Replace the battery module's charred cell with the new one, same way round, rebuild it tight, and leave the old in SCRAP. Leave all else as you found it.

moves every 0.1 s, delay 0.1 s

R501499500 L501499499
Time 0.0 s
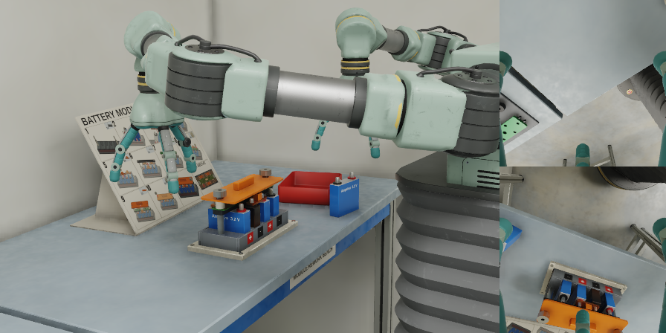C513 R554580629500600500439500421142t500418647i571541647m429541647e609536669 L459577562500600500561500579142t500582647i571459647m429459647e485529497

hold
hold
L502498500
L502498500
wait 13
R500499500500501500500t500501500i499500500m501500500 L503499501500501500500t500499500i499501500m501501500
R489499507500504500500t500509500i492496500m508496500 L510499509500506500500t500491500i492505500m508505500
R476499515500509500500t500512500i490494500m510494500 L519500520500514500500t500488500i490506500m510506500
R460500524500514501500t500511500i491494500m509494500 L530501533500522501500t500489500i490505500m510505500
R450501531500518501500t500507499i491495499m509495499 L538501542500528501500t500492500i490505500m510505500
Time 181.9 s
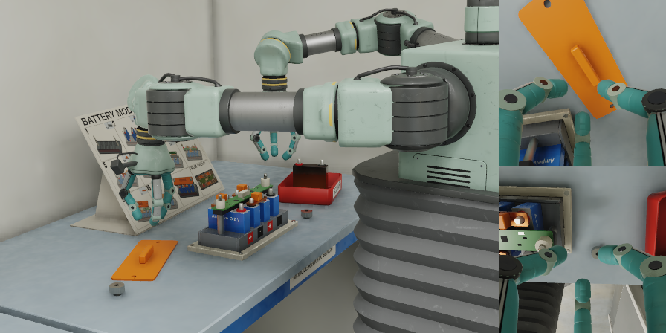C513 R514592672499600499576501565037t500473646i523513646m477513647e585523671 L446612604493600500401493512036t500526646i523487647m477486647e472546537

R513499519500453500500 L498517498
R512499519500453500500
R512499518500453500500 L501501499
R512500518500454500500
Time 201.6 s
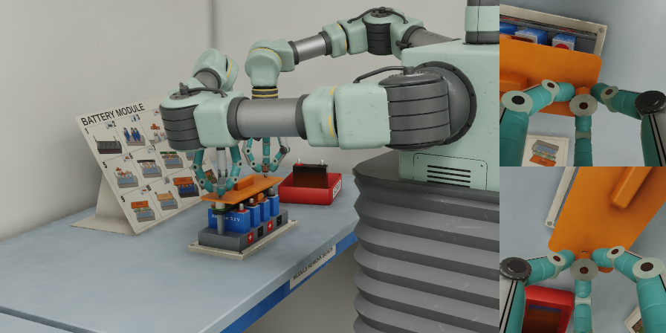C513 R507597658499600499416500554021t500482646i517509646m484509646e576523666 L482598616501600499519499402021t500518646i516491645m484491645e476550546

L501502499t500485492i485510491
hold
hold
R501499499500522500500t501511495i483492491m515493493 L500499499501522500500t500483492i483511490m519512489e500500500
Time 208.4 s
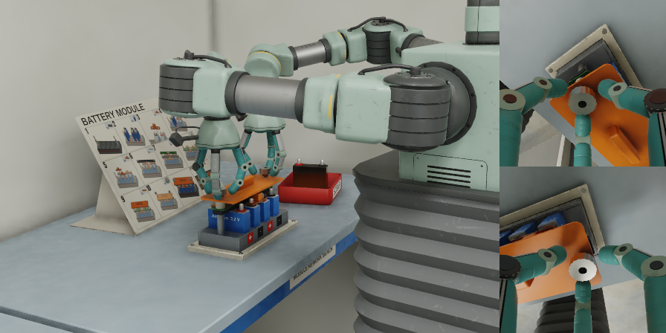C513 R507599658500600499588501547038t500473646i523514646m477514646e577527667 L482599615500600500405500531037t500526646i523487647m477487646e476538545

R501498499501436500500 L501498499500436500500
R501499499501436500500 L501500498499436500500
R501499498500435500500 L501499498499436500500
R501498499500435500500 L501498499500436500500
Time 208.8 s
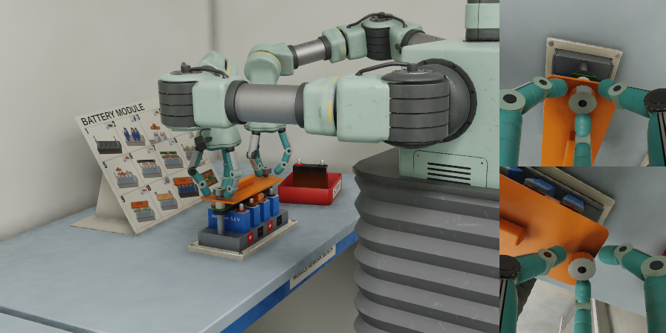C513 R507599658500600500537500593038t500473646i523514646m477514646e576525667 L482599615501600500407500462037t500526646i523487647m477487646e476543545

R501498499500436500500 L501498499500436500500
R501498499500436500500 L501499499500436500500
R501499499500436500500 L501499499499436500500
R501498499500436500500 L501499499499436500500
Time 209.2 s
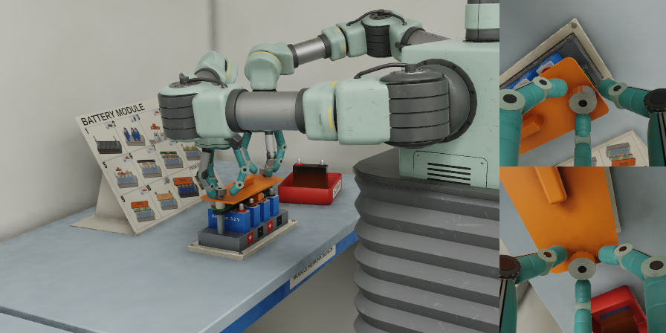C513 R507599658500600500450500586038t500473646i523514646m477514646e576523666 L482599615501600500472500404037t500526646i523487647m477487646e476548545

R501498499500448500500 L501498499500448500500
R501498499500469500500 L501498499500469501500
hold
L501499499
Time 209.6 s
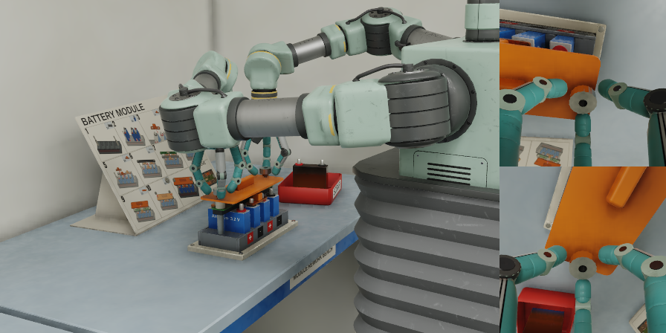C513 R507599658500600499416500555038t500473646i523514646m477514646e576522666 L482598615501600500518500402037t500526646i523487647m477487646e476550546

R501499499
hold
Rt500507500i494496500m507496500 Lt500493500i493504500m507504500
Rt500511500i491494500m510494500 Lt500489500i490506500m510505500
Rt500508500i493496500m506496500 Lt500497500i498501499m502501500
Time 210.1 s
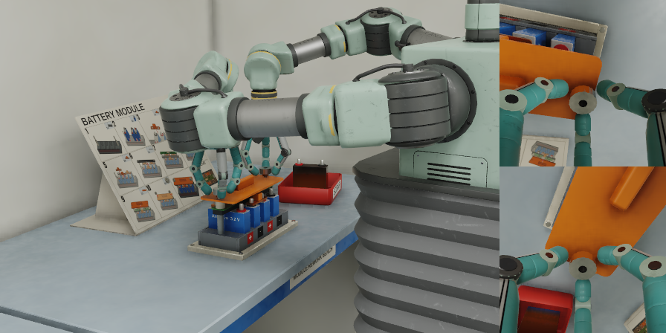C513 R507599658500600499416500554027t500479646i519511646m482511647e576522666 L482599615500600500519500402026t500520646i518490647m481489646e476550546

Rt500504498i494496497m506496497 Lt500496498i493504496m507504497
Rt500510495i486492492m514491492 Lt500489494i484509491m514509492
Rt500512494i484491491m516490490 Lt500482491i477513486m522513486
Ri485492492 Lt500485493i481511489m518511489
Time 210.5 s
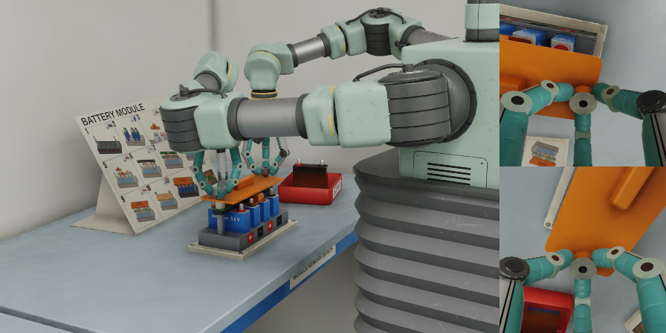C513 R507599658500600499416500554021t500481646i516509646m484509646e576523666 L482599616500600500518499402021t500519645i516491645m484491645e477550546

Rm515492492 Lt500489495i486509493m513508493
Rt500511495
hold
R501498499500512500500 L501498499500512500500
R501498499500533500500 L501498499500533500500
R501498499500552500500 L501498499501552500500
R501498498500562500500 L500498498501561500500
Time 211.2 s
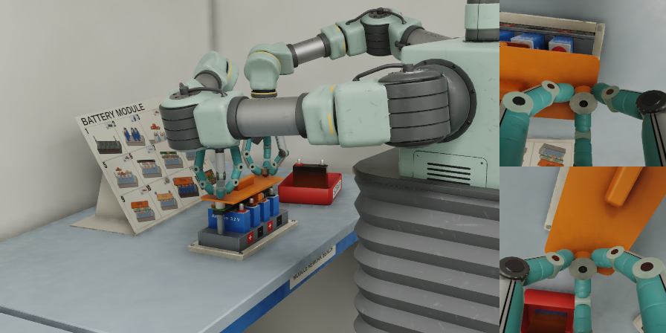C513 R507599658500600499431501572021t500481646i517509646m484509646e576523666 L482599616500600499495499400021t500519645i515490646m484491645e476548546

R501498498500564500500t500512494i484491491m515491491 L500498498501564500500
R501498499500564500500t500514493i482490489m518490489 L500498499500564500500t500487494i485511491m516509491
R500498499500564500500t500516492i480489488m520489488 L500498499500564500500t500485493i483513489m518511489
R500498499500564500500i479488487m521488487 L500498499500564500500t500483491i480514487m520512487
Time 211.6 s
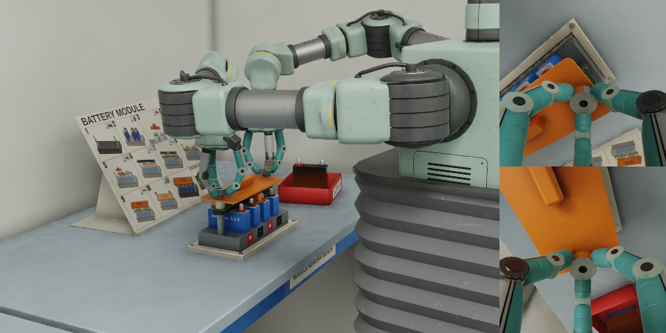C513 R507599658500600499503501600021t500481645i517509646m485509645e576524667 L483599615500600500426500433021t500519645i516491646m484491645e476543545

R500498499501564500500 L500498499500564500500i480514487
R500498499500564500500 L500498499501564500500m519512488
R500498499500565500500 L500498499501564500500
R500498500500565500500 L500498499501564500500
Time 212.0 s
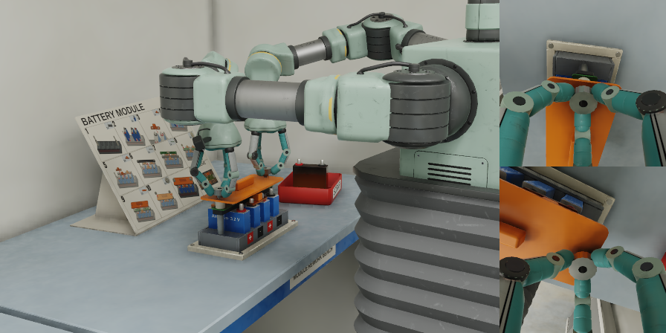C513 R507599658499600499580501560021t500481645i516509645m484509645e576526667 L482599615500600500401500517020t500518645i516491646m485491645e476538545

R500498500500564500500 L500498499500564500500e502493504
R501498500500564500500 L500498499500564500500
R501498500500564500500 L501498500500565500500
R501498500500565500500 L501498500501565500500
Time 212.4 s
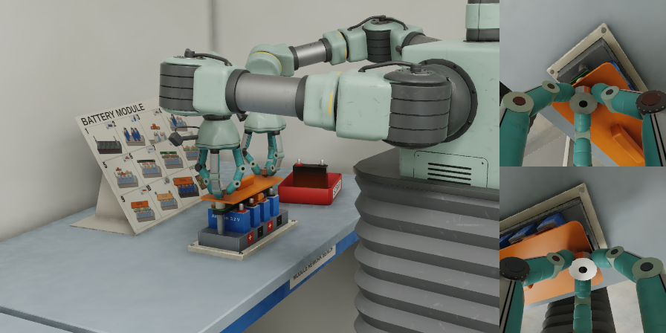C513 R507599658499600499599501484021t500482645i516509645m484509645e577528668 L482599615500600499443501582020t500518645i515491646m484491645e476534545

R501498500500564500500 L501498500501564500500
R501498500500564500500 L501498499501564500500i481515487m519513488
R501498500500564499500 L501498499500564500500
R501498500500565499500 L501498500500565500500
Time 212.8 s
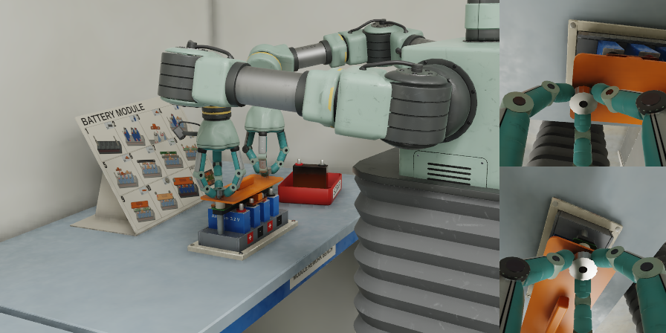C513 R507599658499600500566500425021t500482645i516509645m485509645e577530668 L482599615500600500510500600020t500519645i515491645m484491645e476531545

R502498500500565500500 L501498500500564500500
R502498499500564500500 L501498500501564499500
R502498499500564500500 L502498499500564499500
R502498499499564500500 L502498499500564500500
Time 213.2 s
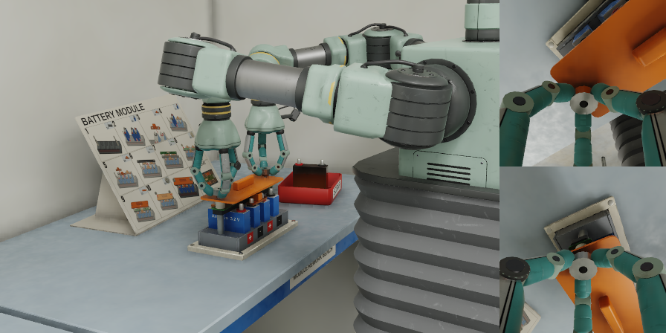C513 R507599658500600500491500400021t500482645i516509645m485509645e577533668 L482599615501600500578500563020t500519645i515491645m484491645e477528546

R502498499500564500500 L502498499500564500500i482515488
R502498499500564500500 L502498499501564500500
R502498499500564500500 L502498499501565499500
R502498498500565500500 L502498499500565500500
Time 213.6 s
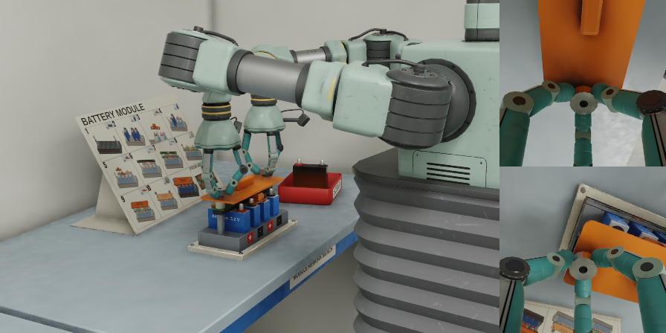C513 R507599658500600500417500445021t500482645i517509646m485509645e577536669 L482599616500600500597500478020t500519645i515491645m484491645e478525546

R502498498500553500500 L502498499500552500500
R501498498500531500500 L502498499500531500500
Rt500514493i481490489m517490490 Lt500485493i486514490m517511490
R501498498t500511494i484492491m514492492 L501498498t500484492i484515489m518512489
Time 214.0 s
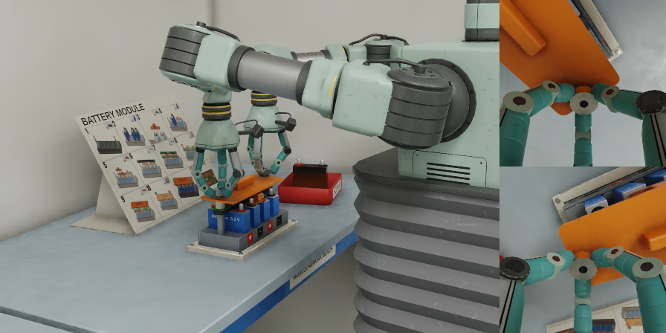C513 R507599658500600500401500489021t500482645i517509645m485509645e577539669 L482599616501600500577499436020t500519645i515491645m484491645e478524546

Rt500511495i485492492m513493493 Lt500483492i483516488m519512488
Lt500483491
Rt500506498i492496497m507496497 Lt500491496i491508495m510507495
Rt500501500i500499500m501500500 Lt500500499i499500500m500501500
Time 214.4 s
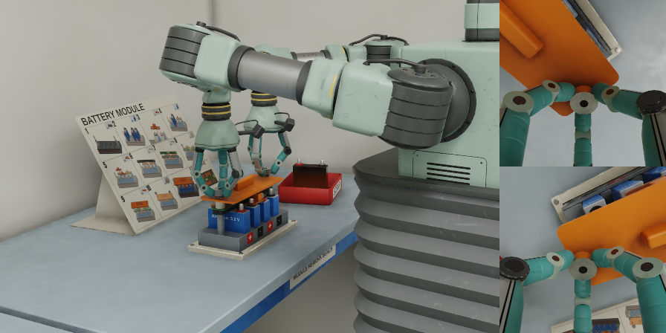C513 R507599658500600500401500489022t500481646i517509646m484509646e577538669 L482599616501600500576499436021t500519645i516491646m484491645e478524546

Rt500499500i501501500m499501500 Lt500501500i501499500m499499500
Rt500498500i502501500m498501500 Lt500502500i502499500m498499500
Rt500496499i503502499m497501499 Lt500503500i503499499m497499499
Rm497501499 Lt500504500m497499500
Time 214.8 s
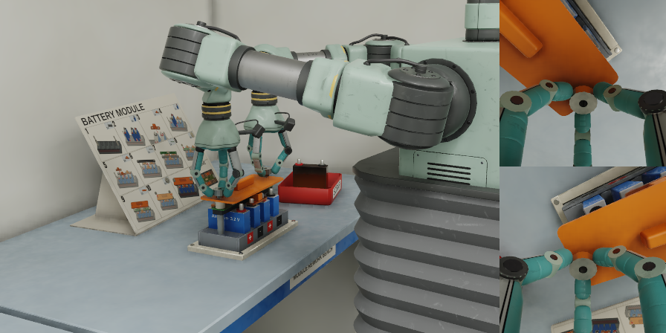C513 R507599658500600500401500489027t500478646i519510646m481511646e577538669 L482599615501600500576499436027t500522646i518489646m482489646e478524546

Rt500498500i503501500 Lt500502500i502499500
Rt500498501i503501501m497502501 Lt500502500i503498500m498499500
Rt500498501i502502501 Lt500502501i503498501m498498501
Rt500498501i502502501 L501499499i503498501m498498501
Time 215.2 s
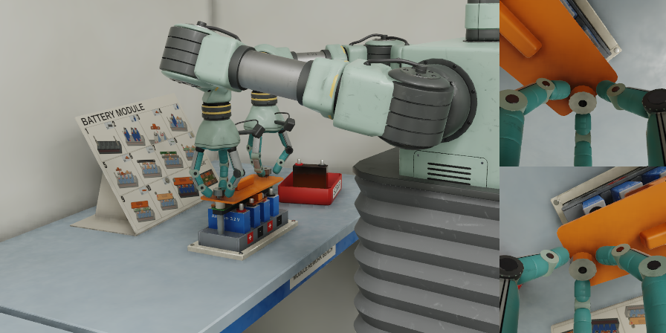C513 R507599658500600500401500489034t500475646i522512646m478512646e577538669 L482599615501600500577499436033t500525646i521488646m479488646e478524546

R501498499500488500500m499501500 L501499499500488500500m498499501
R501498499500467500500t500499500m499501500 L501499499500467500500t500501500e499509501
R501498499500448500500t500499500 L501499499500448500500
R501499499500439500500 L501499499500438501500m499499500
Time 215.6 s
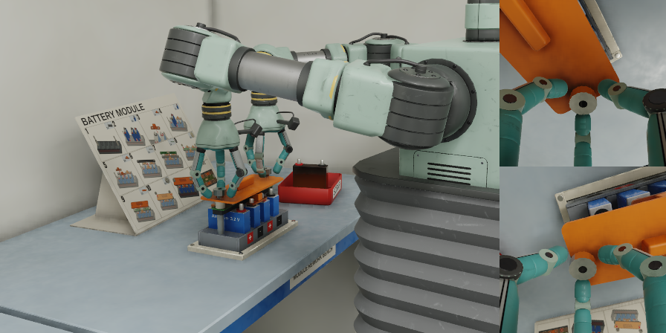C513 R507599658500600499410500457037t500474646i523513647m477513646e577537669 L482599616501600500593499464037t500527646i523487646m477487647e478526546

R501498499500436501500 L501498498500436501500
R501498499500436501500 L501498499500436500500
R502498499500436500500 L501498498500436500500
R501498499501436500500 L501499499500436500500
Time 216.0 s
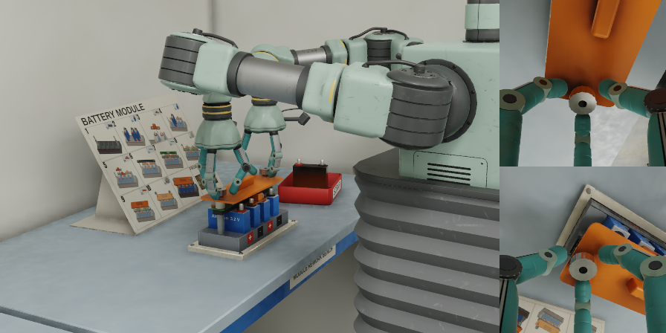C513 R507599658500600499477499403037t500473646i523513647m477513646e577533669 L482599615501600500586500550037t500527646i523487646m477486647e477527546

R501499498501436500500 L501499499500436500500
R500499499500436501500 L501499499500436500500
R501499499500436500500 L501499499499436500500
R501499499500436500500 L501498499499436500500
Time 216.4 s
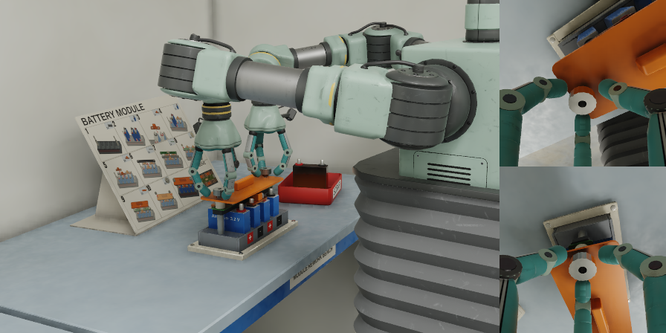C513 R507599658499600499545500411037t500473646i523513647m477513646e577531668 L482599616501600500534500594038t500527646i523487646m477486647e476530546

R501498499501436500500 L501499499499436500500e500513503
R501498499500436500500 L501499499500436501500
R501498499500436500500 L501500498500436501500
R501498499500436501500 L501498498500436501500
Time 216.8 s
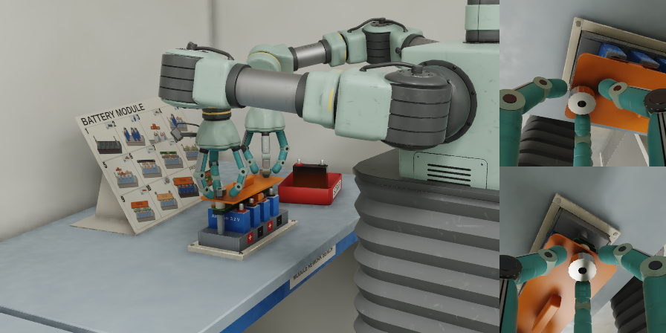C513 R507599658500600499595500470037t500473646i523513647m477513646e576528667 L482599616500600500456500590038t500527646i523487646m477486647e476534545

R501498499500436501500 L501498499500436500500
R502499499500436500500 L501499499500436500500
R501499499501436500500 L500499499500435500500
R501499499500436500500 L501499499500435500500
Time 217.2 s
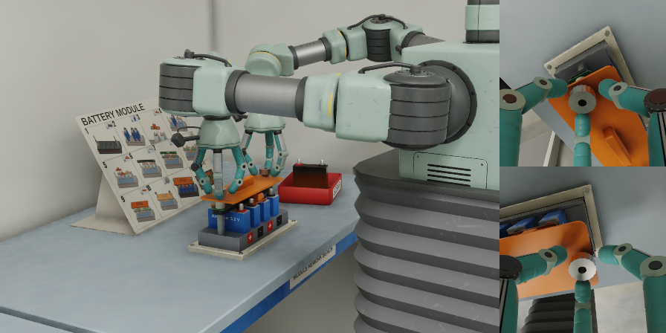C513 R507599658500600499588500547037t500473646i523513647m477513646e576526667 L482599616500600500405500531038t500527646i523487646m477486647e476537545

R500498499500435501500 L501499499499436500500e501516503
R501499499500436500500 L501498499499436500500
R501498498500436500500 L501499499499436500500
R501499499501436500500 L501499499500436500500
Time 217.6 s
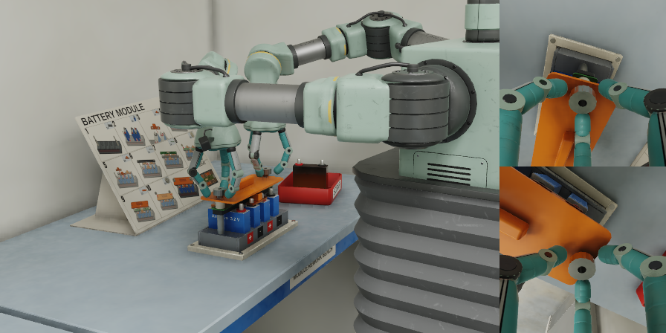C513 R507599658500600499518501598037t500473646i523513647m477513646e576524666 L482599615501600499417500444038t500527646i523487646m477486647e476542545

R501499499500436501500 L501499499500436501500
R501499499500436501500 L501499498500436500500
R501498499500436500500 L501498499500436500500
R501498499501436500500 L501499499500436500500
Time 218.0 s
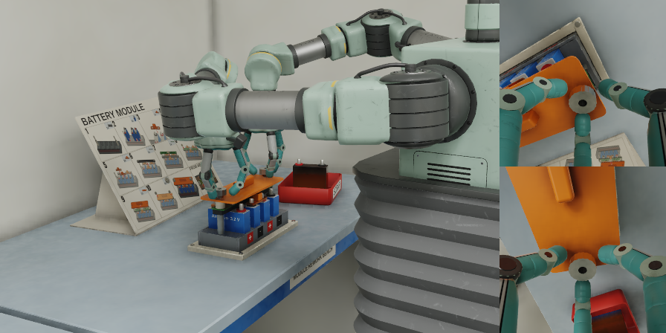C513 R507599658499600499450500587037t500473646i523513647m477513646e576523666 L482599615501600500472500404038t500527646i523487646m477486647e476547545

R501498499501448500500 L501499499499448500500
R501499499500469500500 L501499499499469500500
hold
hold
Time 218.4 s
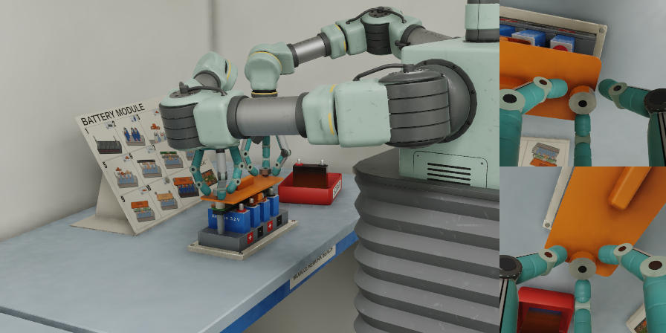C513 R507599658499600499416500554037t500473646i523513647m477513646e576522666 L482599615501600499519499402038t500527646i523487646m477486647e476549546

R502499499500500500500
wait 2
Rt500508500i493496500m507496500 Lt500492500i493504500m507504500
Rt500502499i497498499m502499499 Lt500497500i498501500m502502499
Rt500508497i489494495m510494496 Lt500493498i490506496m510506496
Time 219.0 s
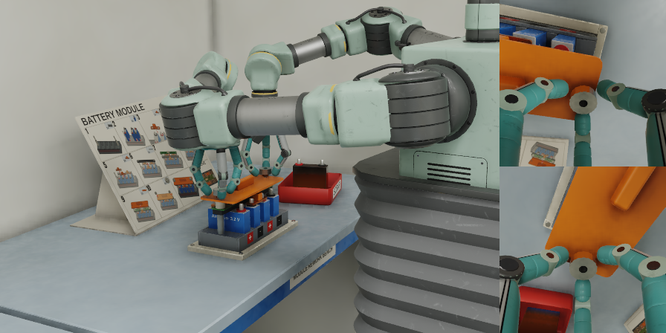C513 R507599658499600499416500554029t500478646i519511647m480511646e576522666 L482599616501600499519499402029t500522646i520489647m480488647e476549546

Rt500504500i496498500m504498500 Lt500496500i496502500m504503500
Rt500502501i502501501m501499501 Lm502501501
Rt500500499i497498499m502499499 Lt500498499i496502499m503502499
Rt500508496i487493493m512493494 Lt500491495i487508492m513507492
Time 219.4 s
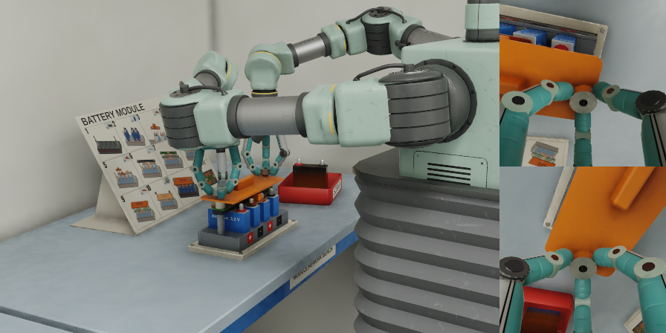C513 R507599658499600499416500554025t500480646i518510646m483510646e576522666 L482599615501600499519499402024t500520647i517490646m482490647e476549546

Rt500510495i484491491m515492492 Lt500484491i479512486m521512486
Lt500484492m521512487
R501498498m513493493 Lm519512488
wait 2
R501498498500512500500t500510496i485492492m514493492 L501498498501512500500
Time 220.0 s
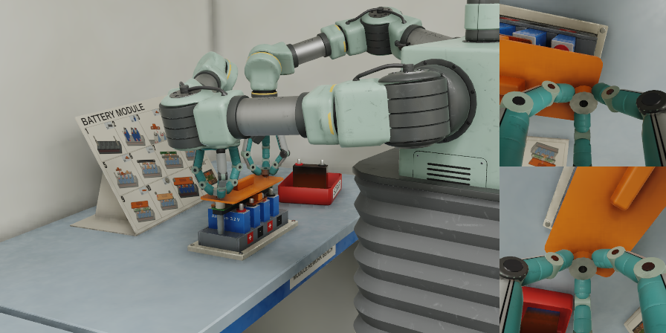C513 R507599658499600499416500554022t500481645i516509645m484509645e576522666 L482599616501600499519499402020t500519645i515491645m484490645e476549546

R501498498500533500500 L501498498501533500500
R501498498500552500500 L501498498501552500500
R501498498500562500500 L501498498501562500500
R501498498500564500500t500510495i484491491m515492492 L500498498501564500500i482513488
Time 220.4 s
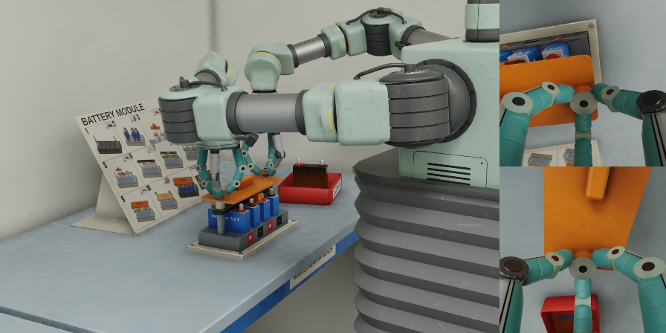C513 R507599658500600499455500589021t500481645i517509645m484509645e576523666 L483599616501600500467500406020t500519645i514490645m484491645e476546545

R500498499500564500500t500512494i481490489m517490490 L500498499500564500500
R500498499500564500500t500514493i479489488m519489488e497505499 L500498499500564500500e501490503
R500498499500564500500e497508500 L500498499501564500500
R500498499500565500500 L500499499501564500500
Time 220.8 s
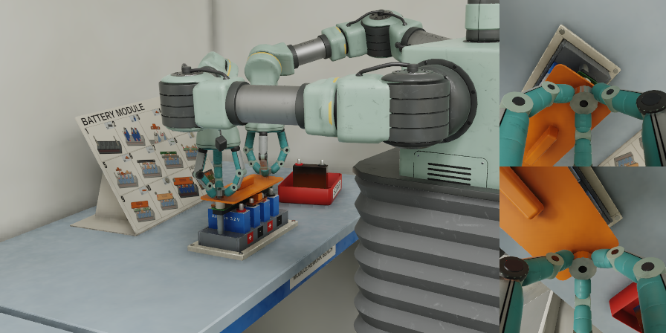C513 R507599658500600499541501591021t500481645i516509645m484509645e576524666 L483599615501600500405501467020t500519645i515490645m484491645e476542545

R500498499500564500500 L500499499501564500500
R500498499500564500500 L500499499500564500500
R500498499500564500500 L500498499500564500500
R500498499500565500500 L500498499500564500500i483514488m520511488
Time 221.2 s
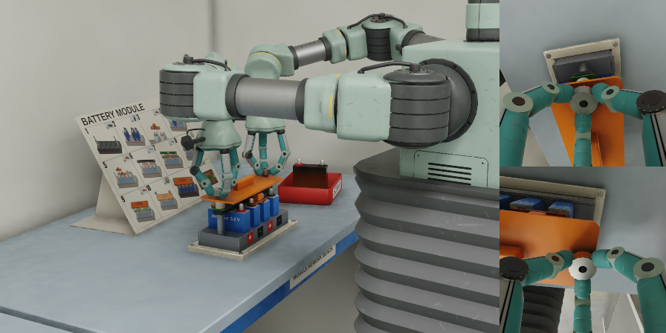C513 R507599658500600499590501543021t500481645i516509645m484509645e576526667 L482599615500600499407501536020t500519645i515490645m484491645e476537545

R501498500500565500500 L500499500501564500500
R501498500500564500500 L501499500501565499500
R501498500500564500500 L501498500501565499500
R501498500500564500500 L501498500500564500500
